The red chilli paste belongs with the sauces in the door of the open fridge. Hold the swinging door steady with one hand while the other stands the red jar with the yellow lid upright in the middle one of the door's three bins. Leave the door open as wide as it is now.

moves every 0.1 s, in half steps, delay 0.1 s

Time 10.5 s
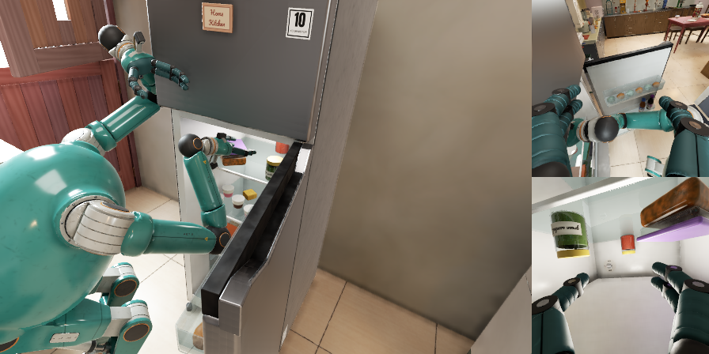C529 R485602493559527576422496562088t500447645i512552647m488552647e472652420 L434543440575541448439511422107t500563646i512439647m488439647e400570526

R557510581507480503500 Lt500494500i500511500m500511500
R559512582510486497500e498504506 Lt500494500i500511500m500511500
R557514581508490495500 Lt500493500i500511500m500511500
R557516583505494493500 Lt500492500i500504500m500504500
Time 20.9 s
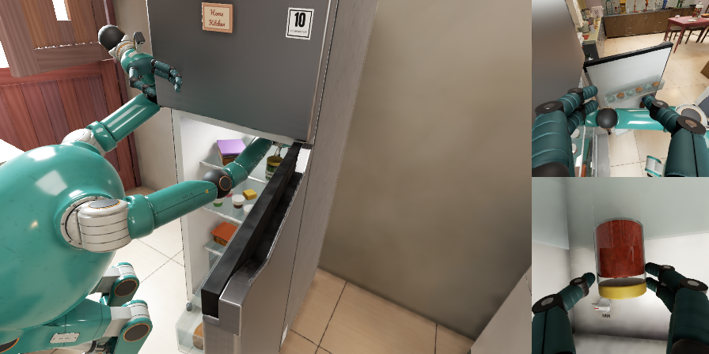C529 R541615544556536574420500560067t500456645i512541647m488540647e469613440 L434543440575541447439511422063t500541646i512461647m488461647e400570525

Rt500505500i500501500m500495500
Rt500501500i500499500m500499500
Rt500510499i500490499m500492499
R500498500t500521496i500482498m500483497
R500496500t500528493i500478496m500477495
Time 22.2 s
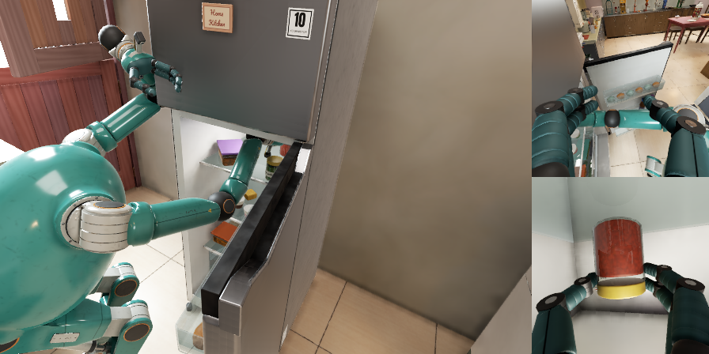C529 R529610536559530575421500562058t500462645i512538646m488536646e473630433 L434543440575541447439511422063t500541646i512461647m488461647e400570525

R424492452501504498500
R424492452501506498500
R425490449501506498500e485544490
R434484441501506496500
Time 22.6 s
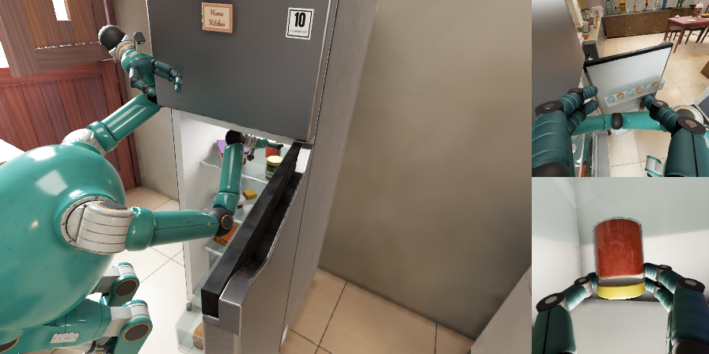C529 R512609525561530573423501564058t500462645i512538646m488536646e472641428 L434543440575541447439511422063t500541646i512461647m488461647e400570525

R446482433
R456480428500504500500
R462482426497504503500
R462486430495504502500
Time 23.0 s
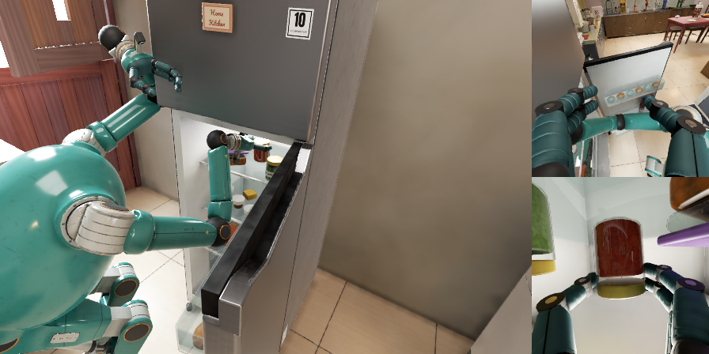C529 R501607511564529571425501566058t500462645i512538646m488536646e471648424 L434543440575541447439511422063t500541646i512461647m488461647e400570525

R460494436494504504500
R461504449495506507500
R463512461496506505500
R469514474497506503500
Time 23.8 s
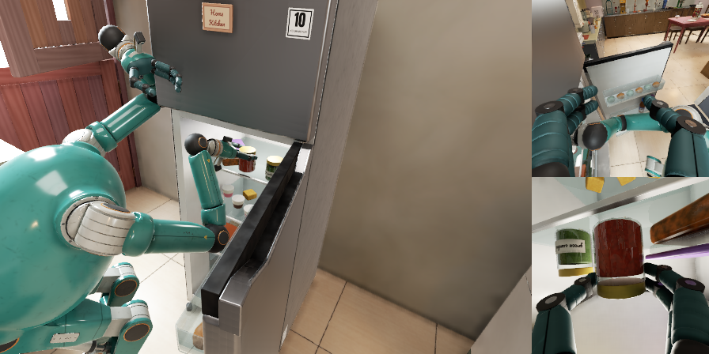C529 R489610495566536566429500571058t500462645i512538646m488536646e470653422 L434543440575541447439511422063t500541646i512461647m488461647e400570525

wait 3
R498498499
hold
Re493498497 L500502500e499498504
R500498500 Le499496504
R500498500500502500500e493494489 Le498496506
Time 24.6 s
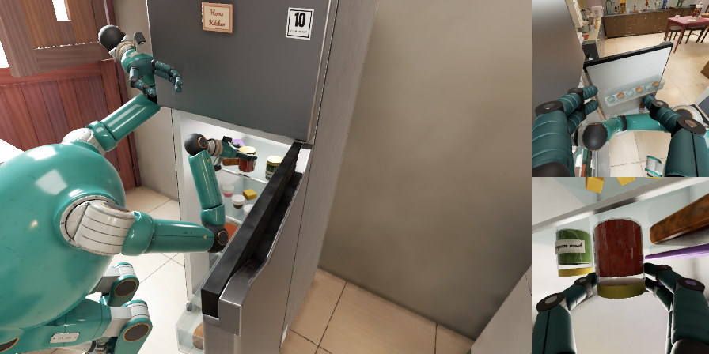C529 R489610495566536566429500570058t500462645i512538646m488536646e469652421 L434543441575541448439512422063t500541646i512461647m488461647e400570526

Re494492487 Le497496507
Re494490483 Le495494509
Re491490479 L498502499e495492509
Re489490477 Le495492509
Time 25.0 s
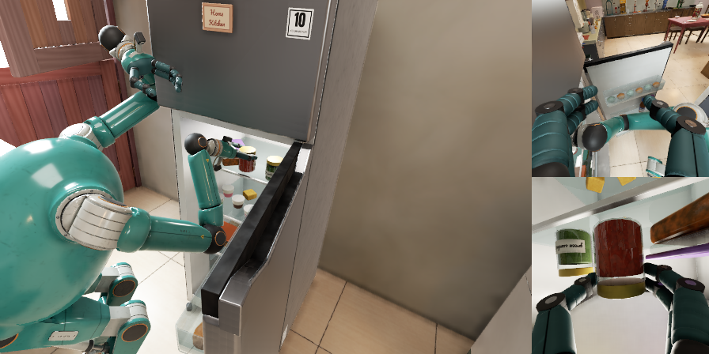C529 R489610495566536566430500571058t500462645i512538646m488536646e468651419 L434543441575541447439511422063t500541646i512461647m488461647e399569527

Re489488477 Le495490509
Re490486475 Le494490511
Re488484474 Le494488511
Re489482472 L498502499e492488510
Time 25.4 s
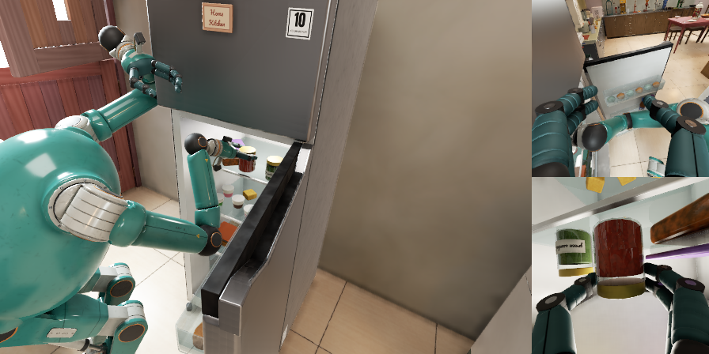C529 R489610495566536566430500571058t500462645i512538646m488536646e465648414 L434543441575541448439512422063t500541646i512461647m488461647e398567529

Re489482472 Le492488510
Re488482474 Le492488510
Re488480474 Le490488509
Re488478474 L498500499e490488509
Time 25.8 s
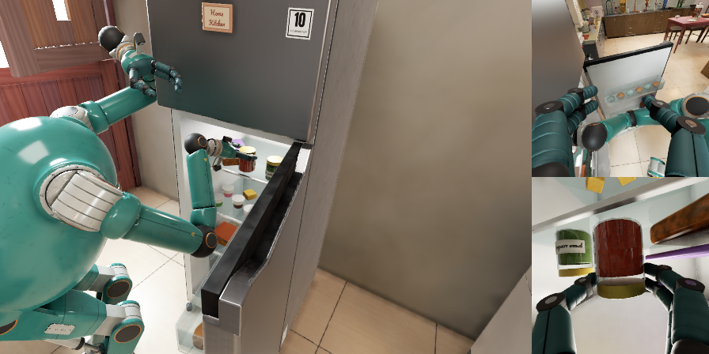C529 R489610496566536566429500571058t500462645i512538646m488536646e463645408 L434543441575541448439511422063t500541646i512461647m488461647e396564531

Re488476474 Le490488509
Re486476474 Le488490508
Re486474474 Le486490508
Re486472474 Le485488507
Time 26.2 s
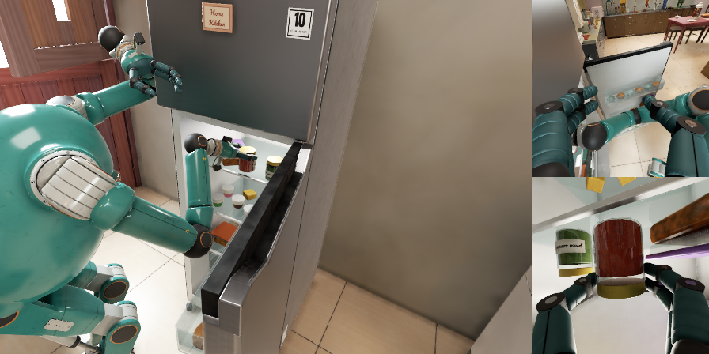C529 R489610495566536566429500571058t500462645i512538646m488536646e459638401 L434543441575540448439511422063t500541646i512461647m488461647e393561534

Re486470474 L498500499e483488506
R499496497e486468475 Le483490506
Re488472481 L498500499e483492504
R498496499e489476483 Le483492504
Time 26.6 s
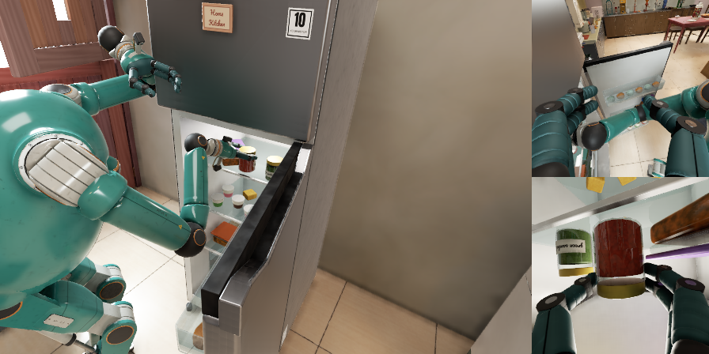C529 R489610495566536566429500571058t500462645i512538646m488536646e457633397 L434543441575540448439511421063t500541646i512461647m488461647e390559535

R500496500e492480488 L498500499e486494503
Re495480492 Le489494502
R498496499
Re498490495 L499496497e494494500
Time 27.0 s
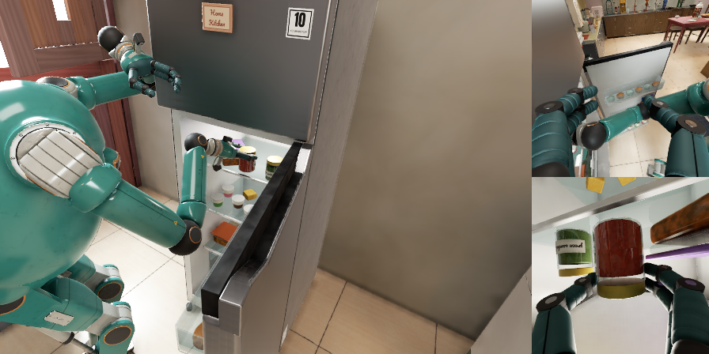C529 R489611495566536566429500571058t500462645i512538646m488536646e455629394 L434543441575541448439511421063t500541646i512461647m488461647e387558536

hold
L498496499
R499500497500502500500
L498498499
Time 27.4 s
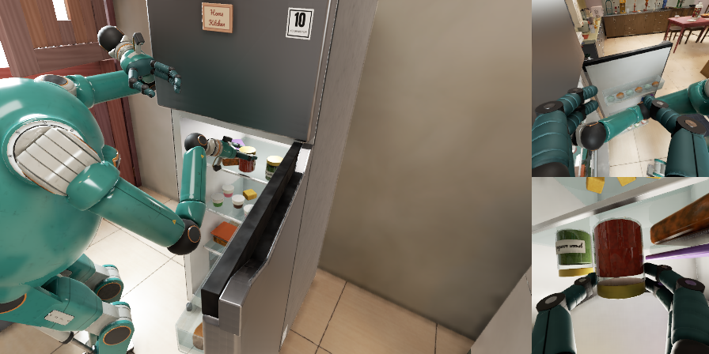C529 R489611495566536566430500571058t500462645i512538646m488536646e454628393 L434543441575541448439511421063t500541646i512461647m488461647e387558536

hold
hold
R495494490500504500500 L497492497504500500500
R489492477500510500500 L493484491511498500500
R481494459500518500500 L485472482517496500500
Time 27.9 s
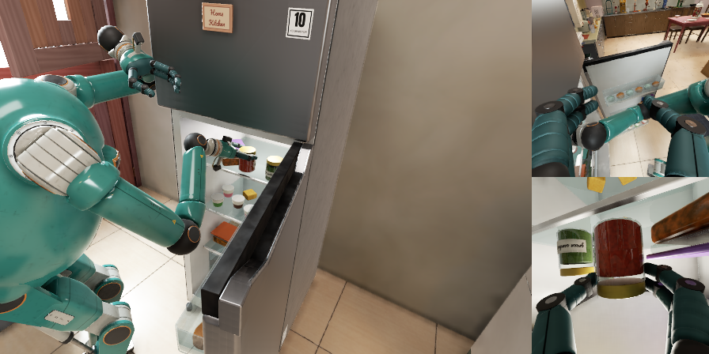C529 R489610494568536564431500573058t500462645i512538646m488536646e453629393 L434542440575542449439513422063t500541646i512461647m488461647e388554534

R476498440500526500500 L477460475523494500500
R469510429500532500500 L471452468530492500500
R467524424500536500500 L467448462534492500500
R468538426498538499500 L467446458537492499500
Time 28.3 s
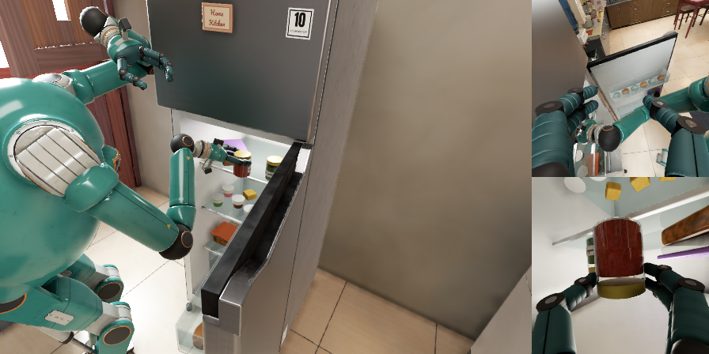C529 R484611483577536552444500583058t500462645i512538646m488536646e448632392 L430535436577549459442525422063t500541646i512461647m488461647e391538528

R469550429498540499500 L470448455537492497500
R471558429500540500500 L475454448537492497500
R471564429500538500500e414538474 L481460442535492498500
R473566430500538500500e388538475 L494466431535494498500
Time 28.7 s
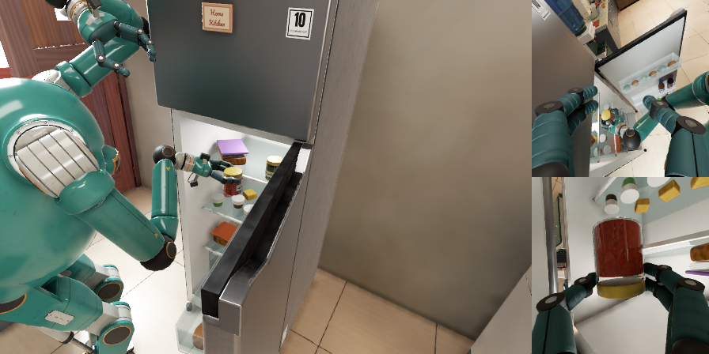C529 R478622467589536529469500595058t500462645i512538646m488536646e437639387 L424525426579557478447547429063t500541646i512461647m488461647e392513510

R472568432498540499500e384530478 L506476421536498496500
R474566433498540499500e396520480 L520490418531500497500
R475568431500538500500e403512481 L534504421526502499500
R477568430500538500500e417506482 L547516426521504501500
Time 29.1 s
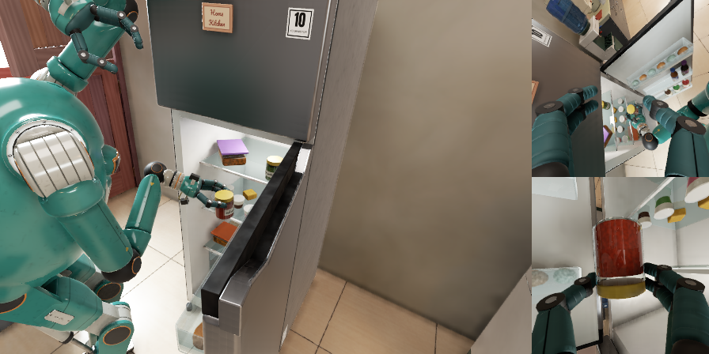C529 R472639449593536499501500600058t500462645i512538646m488536646e409646381 L425520408581559497450565444063t500541646i512461647m488461647e393498481

R477568430498538499500e421500488 L557524432516508502500
R482568427498538499500e440498488 L565532439515510501500
R487568425500538500500 L572536446515512501500
R502566422500536500500 L580540451516512502500
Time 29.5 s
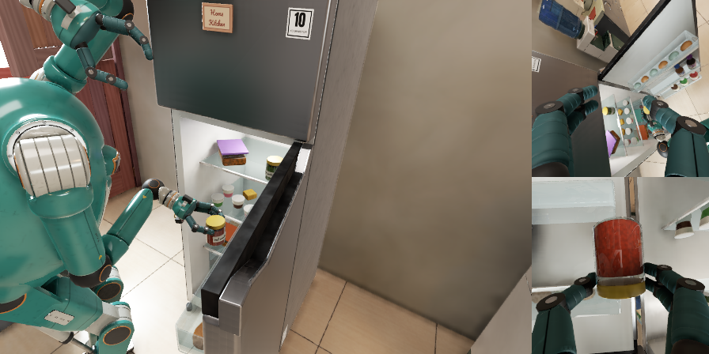C529 R468652436591536477525500597058t500462645i512538646m488536646e397646378 L436525396579561501446571454063t500541646i512461647m488461647e397500470

R515564420499532502500 L585542455518514503500
R531554424499526502500e485498490 L589544463521516501500
R542542433500520500500e493500491 L590548472521516501500e537552465
R544530444500514500500 L591550480520516499500e537556475
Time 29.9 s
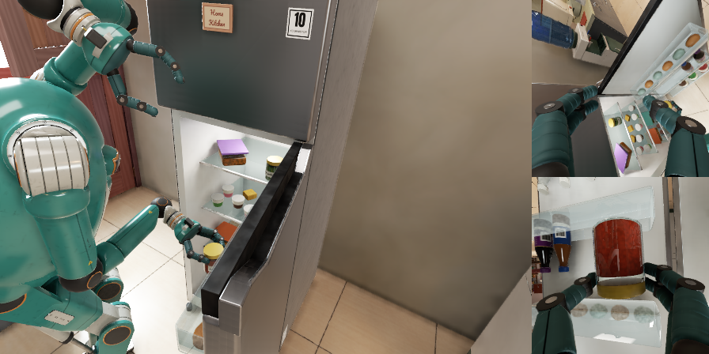C529 R472667416582536455549500587058t500462645i512538646m488536646e394646374 L457536385578562502441575472063t500541646i512461647m488461647e405510458

R545522455500508500500 L594552488520518499500
R536514466500504500500 L591552496518518498500
R526510476 L588556503515518499500
R516502487500502500500 L582558509511516500500
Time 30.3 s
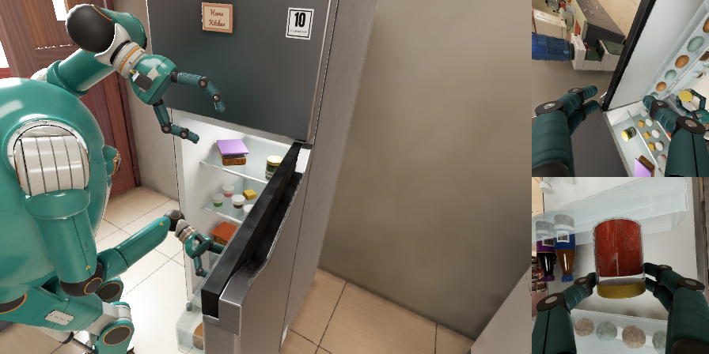C529 R481673407579536450554500584058t500462645i512538646m488536646e398647371 L477547383578562501438578491063t500541646i512461647m488461647e411521454

R507498494 L573556510507514498500
L560550510505510498500
L548542507504508500500
L537534503503506499500
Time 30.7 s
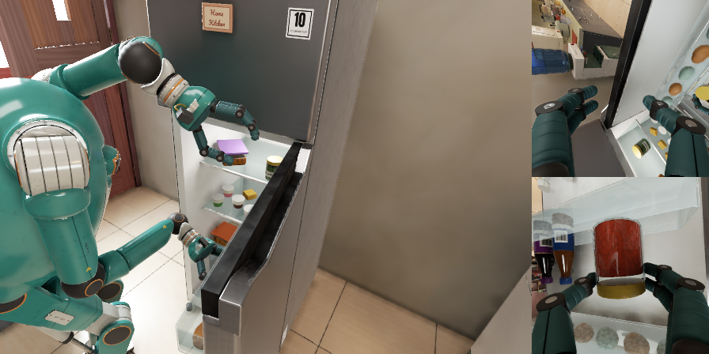C529 R483673405578536449554500584058t500462645i512538646m488536646e398647371 L491558385579562498438579500063t500541646i512461647m488461647e415528454

L528524504
L516514502
L506506502
hold
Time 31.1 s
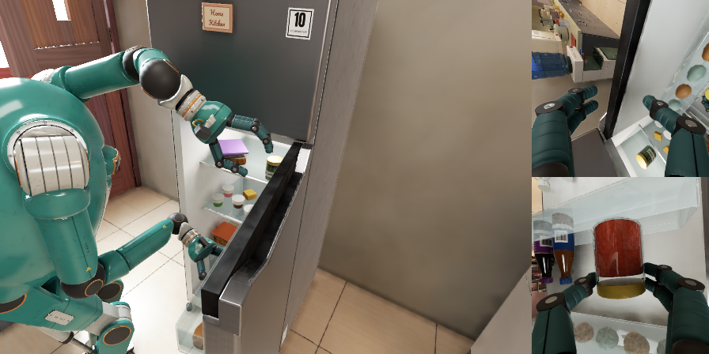C529 R483673405578536449554500584058t500462645i512538646m488536646e398647371 L498563385579562497438579502063t500541646i512461647m488461647e416533454

hold
L500498500
hold
R503498499 L503502499t500496500i500504500m500504500
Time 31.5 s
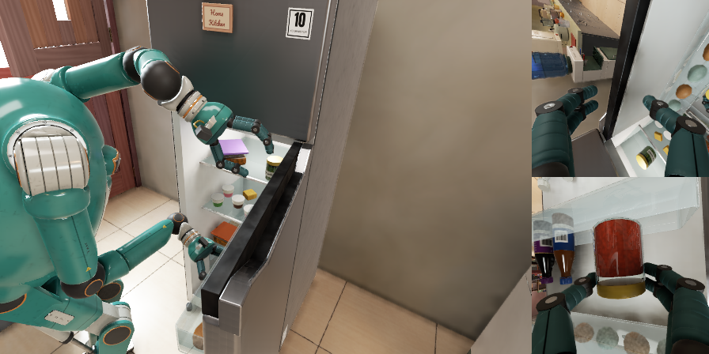C529 R483673405578536449554500584058t500462645i512538646m488536646e398647371 L498564385579562497439579502063t500541646i512461647m488461647e417533454

R516498491 L513512499t500494499i500505499m500505499
R530500481 L526524499t500496500i500504500m500504500e501512485
R545500472 L533530497500502500500t500493499i500506499m500506499
R553500466503498499500 L533528497t500500501i500500501m500500501
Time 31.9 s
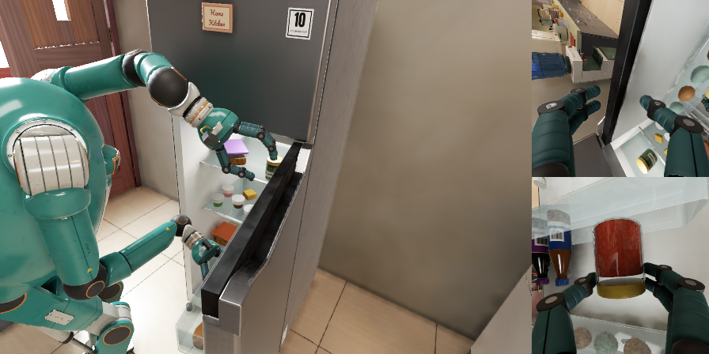C529 R487673403578536449554500584058t500462645i512538646m488536646e400647370 L502567385579562497439579503054t500536645i512465646m488465646e417534452

R551500468 L526524499t500501500i500499500m500499500
R543498476 L517516500
R530498483 L508508501
R520498486
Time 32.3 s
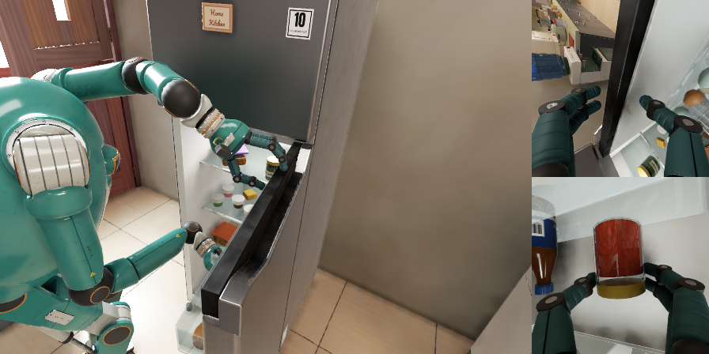C529 R498674396579536450554499584058t500462645i512538646m488536646e406647366 L507572385579562496438579503054t500536645i512465647m488465647e417539449

hold
L498498499
hold
hold
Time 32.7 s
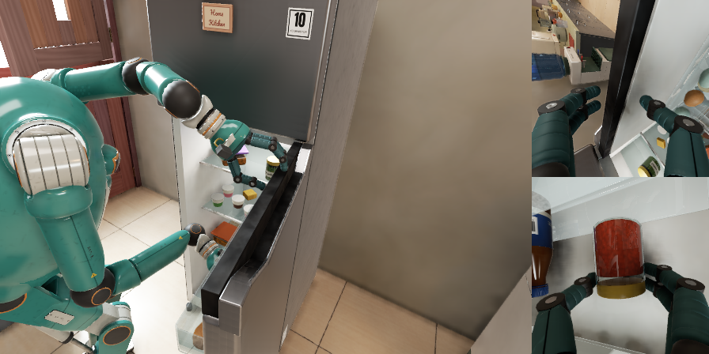C529 R499674395579536450554499584058t500462645i512538646m488536646e407647366 L507572385579562496438579503055t500536645i512465647m488465647e417539449

R500510500 L500500500t500495500i500505500m500505500
R502524501 L503500499t500488500i500512500m500512500
R501530503 Lt500488500i500512500m500512500
R499528502502500501500 Lt500488500i500512500m500512500
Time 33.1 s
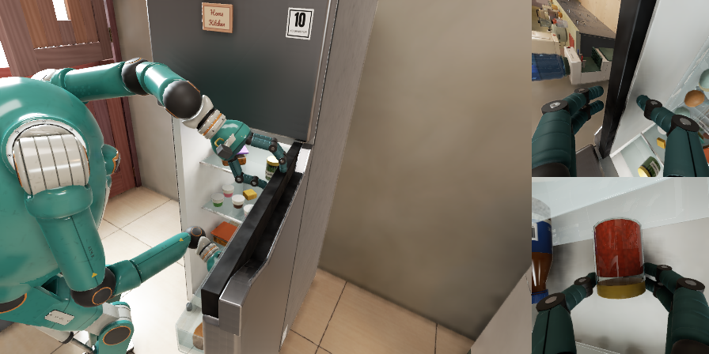C529 R500678395579536450554499584058t500462645i512538646m488536646e407647366 L507572385579562496438579503041t500529645i512471647m488471647e417539448

R499530502501500503500 L501500498t500497500i500501500m500501500
R500530500500500504500 Lt500493498i500506499m500506499
R500530500502500505500 L503500499t500497500i500503500m500503500
R500530500 Lt500496500i500505500m500505500
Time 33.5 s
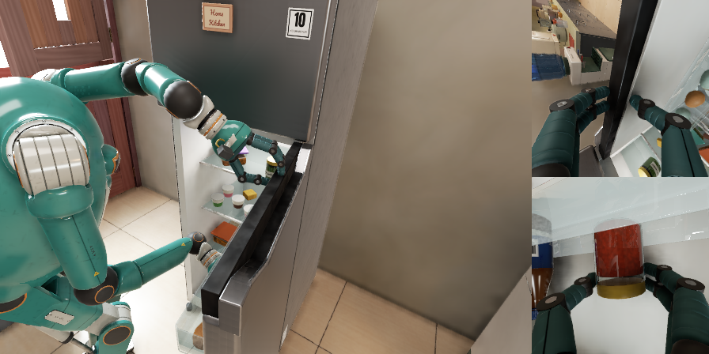C529 R500685395578538450554500584058t500462645i512538646m488536646e408647367 L508572385579562496438579503025t500520645i512479646m488479646e417540448

R499530502501500503500 Lt500498501i500504500m500504500
R500530500500500504500 Lt500494498i500505498m500505498
R500528500502500505500 Lt500496499i500503499m500504499
R500524500 Lt500495498i500504499m500504499
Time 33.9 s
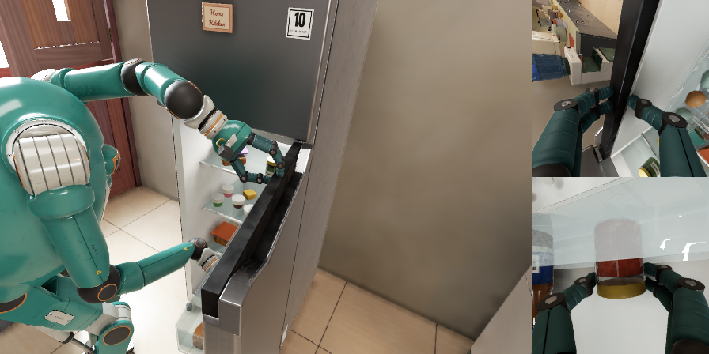C529 R500692395577541451554501584058t500462645i512538646m488536646e409647368 L508572385579562496438579503017t500517645i512483646m488483646e417540447

R499520502
R499514502 Lt500497499
R499506502
R498500499
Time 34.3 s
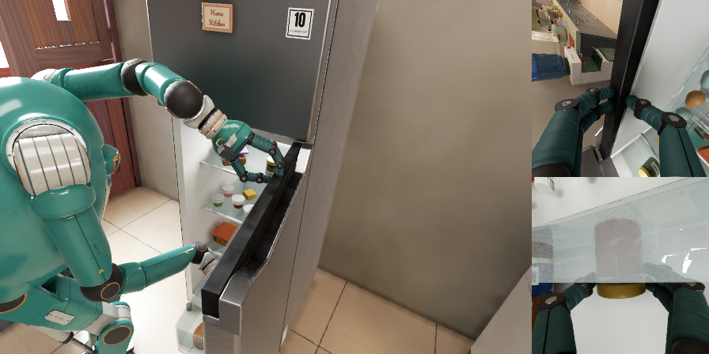C529 R500697395576542451554501584058t500462645i512538646m488536646e410647370 L508572385579562496438579503016t500516644i512483646m488483646e417540447

hold
hold
R502502501t500522495i500483497m500483497
R502504501t500508499i500494499m500494499
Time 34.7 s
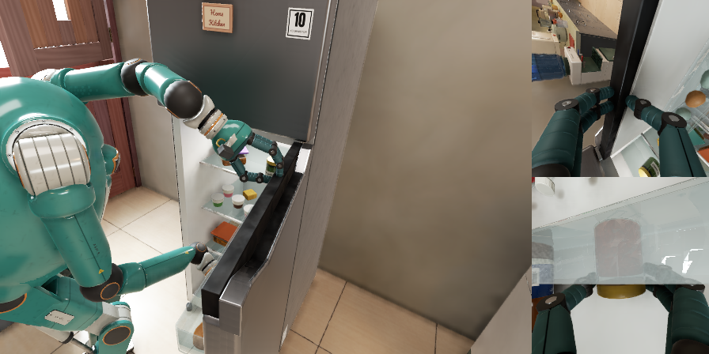C529 R500697395576542451554501584058t500462645i512538646m488536646e410647370 L508572385579562496438579503016t500516644i512483646m488483646e417540447

Rt500499500i500501500m500501500
Rt500498500i500502500m500502500 Li500503499m500503499
R500502500t500497500i500503500m500503500
Rt500497500i500504500m500504500
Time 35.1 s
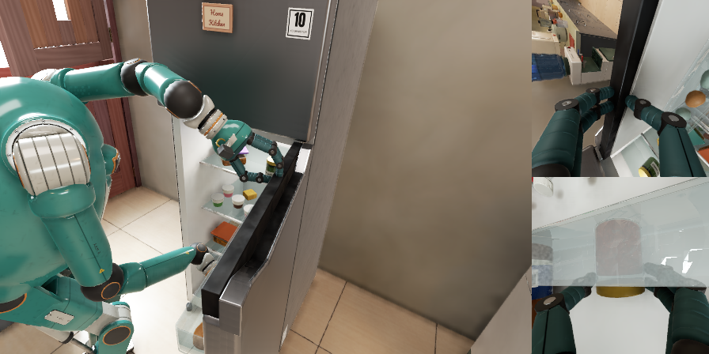C529 R501697395577542451554500584063t500458646i512540646m488538646e411647370 L508572385579562496439579503015t500515644i512484646m488483646e417540447

Rt500492500i500507500m500509500
Rt500492500
Rt500492500
hold
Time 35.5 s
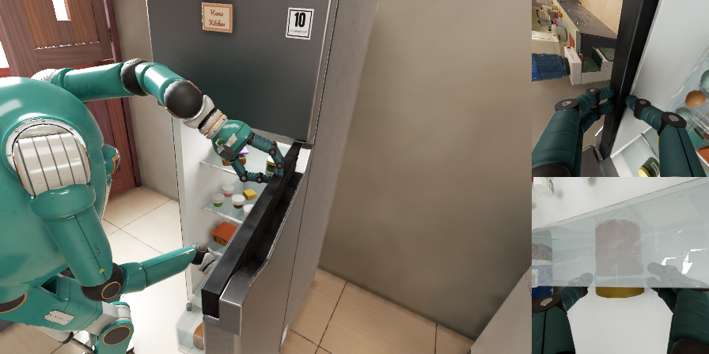C529 R501697395576542451554501584078t500451646i512546647m488546646e411647370 L508572385579562496439579503015t500515644i512484646m488483646e417540447

R498498499
R496484500t500499499 Lt500499500i500501500m500501500
R492468505 Lt500501500i500499500m500499500
R475454516t500502500 Lt500503500i500498500m500498500
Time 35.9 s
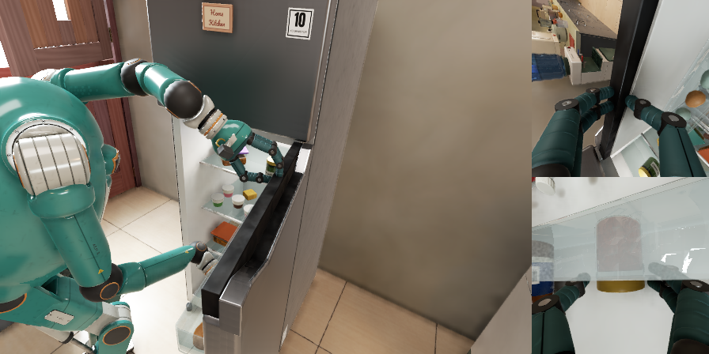C529 R500694396576542451554501584081t500449645i512547647m488547646e409647369 L508572385579562496439579503016t500515644i512483646m488483646e417540447

R458448527t500503500 Lt500504500i500496500m500496500
R444452537e466504506 Lt500505500i500495500m500495500
R438460541 L498498499t500513501i500487500m500487500
R444468537 L489488500t500518501i500483500m500483500
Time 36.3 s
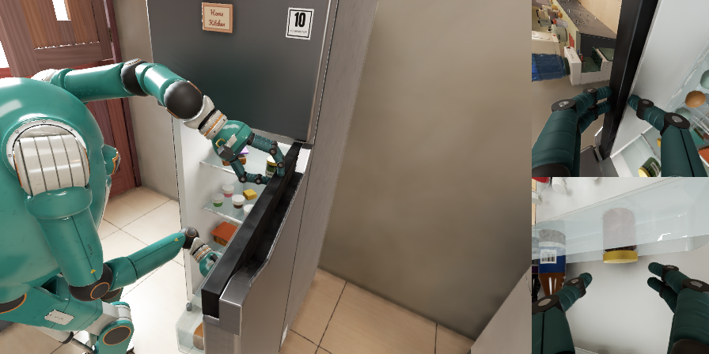C529 R490685402576542451554501584078t500451645i512547647m488547646e404647370 L508572385579562496438579503024t500520644i512479646m488479646e417540447

R454472532 L476472502t500516501
R464480523 L461460502
R475486516 L452452503
R486494508 L452452503e491456524
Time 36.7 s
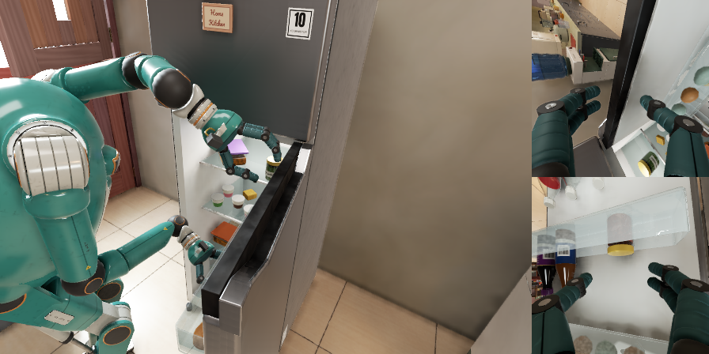C529 R480679408577542451554500584078t500451645i512547646m488547646e397647373 L500564385579561496439579503057t500538646i512464646m488464646e417534452

R497498503 L459458502t500501500e489462517
L468468501e492472510
L478480502
L489486500
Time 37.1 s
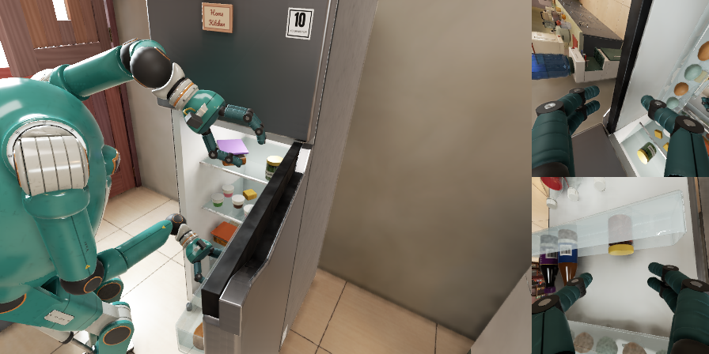C529 R480679409577542451554500584078t500451645i512547646m488547646e397647373 L493557385579561496439579503058t500538646i512463646m488463646e415527456

hold
hold
L500500500
hold
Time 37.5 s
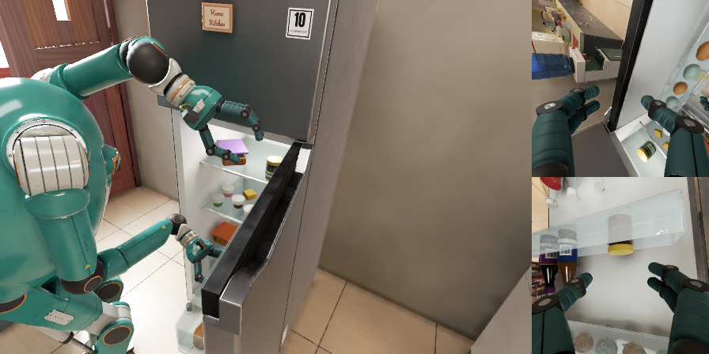C529 R480679409577542451554500584078t500451645i512547646m488547646e397647373 L492556385579562496439579503058t500538646i512463646m488463646e415527456

hold
hold
hold
hold
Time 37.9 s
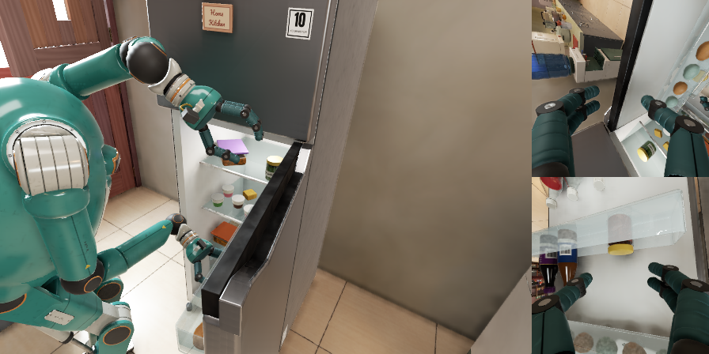C529 R480679409577542451554500584078t500451645i512547646m488547646e397647373 L492556385579562496439579503058t500538646i512463646m488463646e415527456

done
